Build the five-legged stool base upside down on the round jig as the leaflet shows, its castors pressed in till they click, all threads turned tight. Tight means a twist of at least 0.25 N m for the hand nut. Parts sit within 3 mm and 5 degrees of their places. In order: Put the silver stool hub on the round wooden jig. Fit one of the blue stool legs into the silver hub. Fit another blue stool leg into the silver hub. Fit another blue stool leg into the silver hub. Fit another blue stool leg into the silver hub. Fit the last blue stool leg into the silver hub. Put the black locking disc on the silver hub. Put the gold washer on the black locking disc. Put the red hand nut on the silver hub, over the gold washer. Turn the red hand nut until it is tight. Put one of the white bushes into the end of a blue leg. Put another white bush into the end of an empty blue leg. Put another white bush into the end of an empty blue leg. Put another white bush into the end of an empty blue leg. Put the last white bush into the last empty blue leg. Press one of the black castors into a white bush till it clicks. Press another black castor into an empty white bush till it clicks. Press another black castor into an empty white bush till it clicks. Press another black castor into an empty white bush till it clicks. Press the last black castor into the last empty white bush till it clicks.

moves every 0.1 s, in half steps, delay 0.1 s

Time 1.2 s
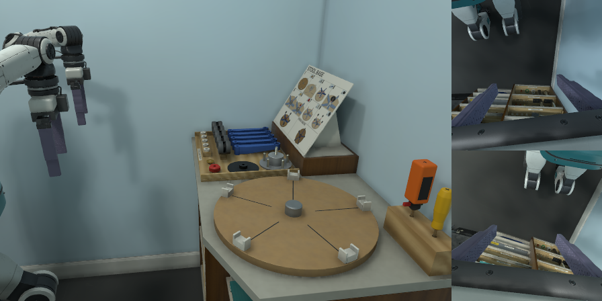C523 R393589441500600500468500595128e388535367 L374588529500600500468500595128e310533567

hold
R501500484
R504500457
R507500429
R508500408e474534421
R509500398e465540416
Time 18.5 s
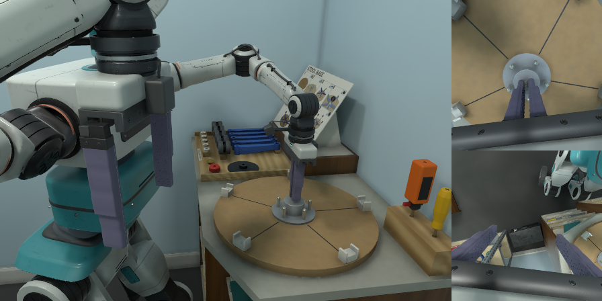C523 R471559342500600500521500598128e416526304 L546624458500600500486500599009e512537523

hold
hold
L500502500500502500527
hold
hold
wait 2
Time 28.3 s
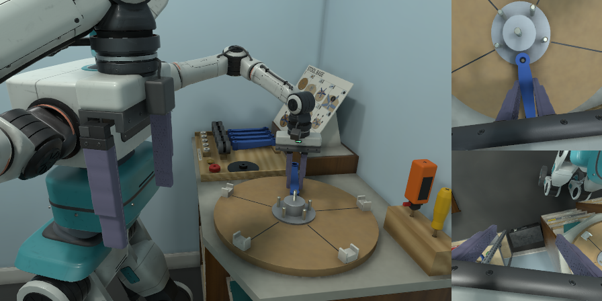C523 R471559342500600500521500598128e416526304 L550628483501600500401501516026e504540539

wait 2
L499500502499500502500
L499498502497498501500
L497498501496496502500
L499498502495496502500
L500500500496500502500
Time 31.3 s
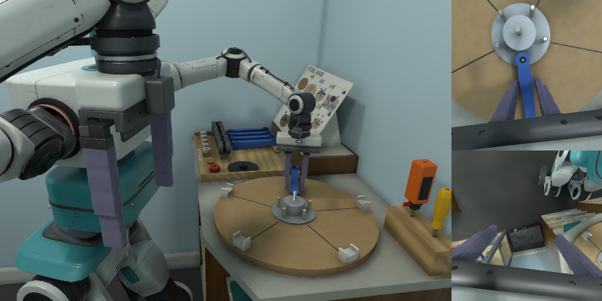C523 R471559342500600500521500598128e416526304 L550630483499600494401500516036e503542541

L500484500
L500456500499500502500
L495434518499504502500
L485428547500512500500
L477442577500520500500
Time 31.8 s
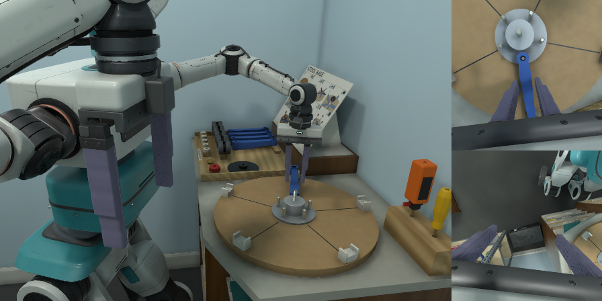C523 R471559342500600500521500598128e416526304 L550621485498600494402499518036e501539543

L469470602502528501500
L467492615503536499500e429512563
L466504616503542499500e429516556
L466510616504544500500
L466512616504546500500
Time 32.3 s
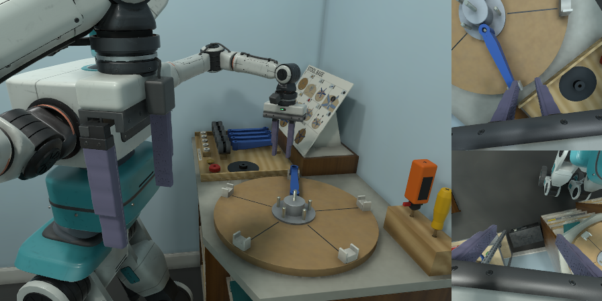C523 R471559342500600500522500598128e416526304 L542613512498600495411500546036e483541560

L466512616503548499500
L466512616503548499500
L466512616503548499500
L468512617503548499500
L468512617504546498500
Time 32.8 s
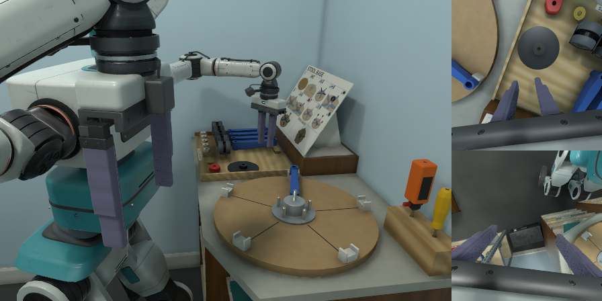C523 R471559342500600500521500598128e416526304 L532616544498600497440501580036e462550570

L469514616504542498500
L467516615503540499500
L466520612503536499500e469520503
L473524595503528499500
L481532570503520499500
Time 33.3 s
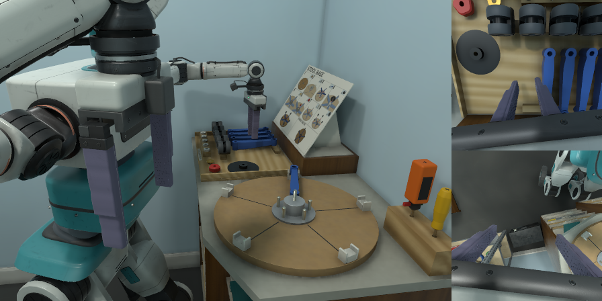C523 R471559342500600500521500598128e416526304 L523621576499600499476501597036e449556572

L490528542503512499500
L497512517
hold
hold
hold
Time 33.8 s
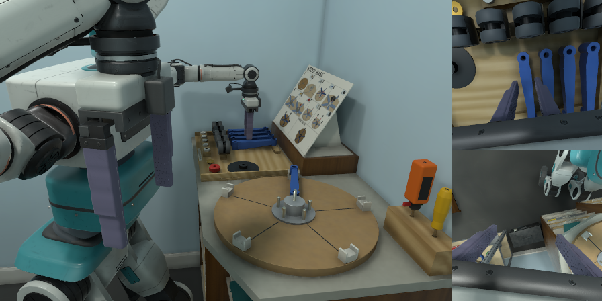C523 R471559342500600500521500598128e416526304 L520626587499600500486500599036e447557572

hold
hold
L503500499
hold
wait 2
L498512499
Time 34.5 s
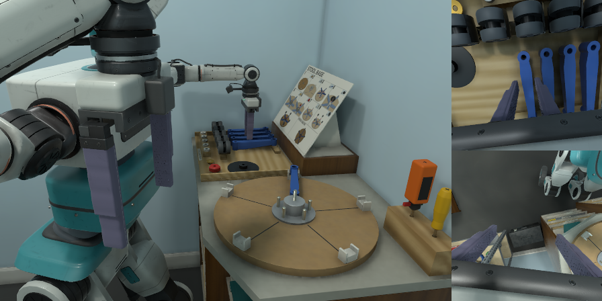C523 R471559342500600500521500598128e416526304 L520626587500600500486500599036e447557572

L497526501
L497532501
L500530500
L500526500
L500520500
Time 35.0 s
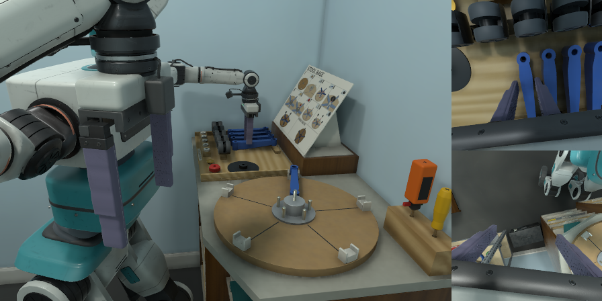C523 R471559342500600500521500598128e416526304 L520632587499600500486500599036e447557572

L500510500
hold
hold
L500500500500502500465
hold
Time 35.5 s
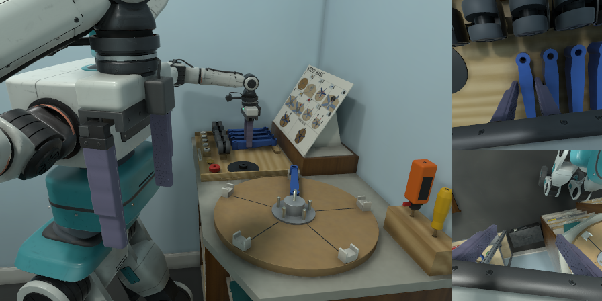C523 R471559342500600500521500598128e416526304 L520635587499600500486500599036e447557572

hold
hold
L500494500
L500468500
L499436497
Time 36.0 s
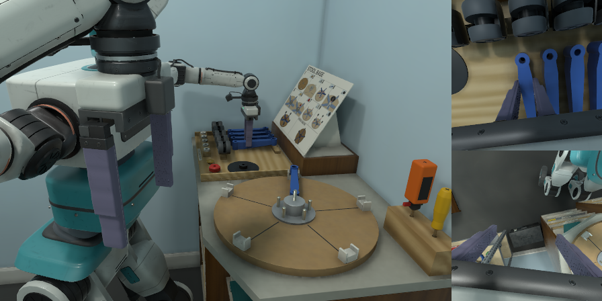C523 R471559342500600500521500598128e416526304 L520634587499600500486500599026e447557572

L496410482e491510500
L492398461
L489412430
L486438403
L489462386
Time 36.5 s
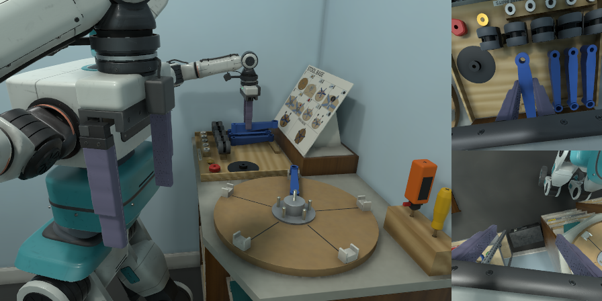C523 R471559342500600500521500598128e416526304 L518610575500600501486499599026e445558572

L493482379
L499496375497500501500e524496498
L507504375
L516506375
L518508375
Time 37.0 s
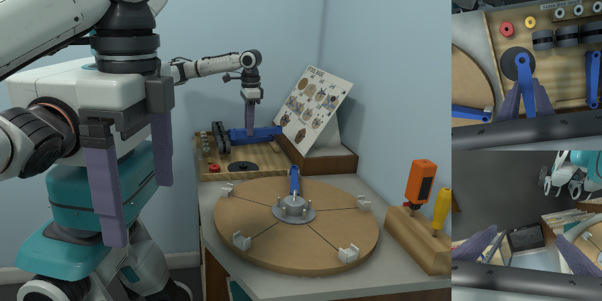C523 R471559342500600500521500598128e416526304 L518607542500600501486499599026e450556572

L526508377
L534508379
L544508382
L552508385
L559506388
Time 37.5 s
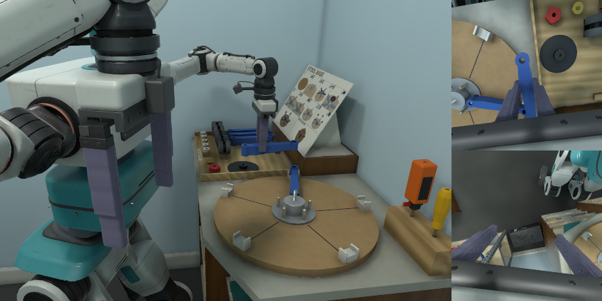C523 R471559342500600500521500598128e416526304 L528609510499600501486499599026e473544565

L566506392
L573508396e590474415
L579510402e583480407
L585508408e573488404
L587512411e564496400
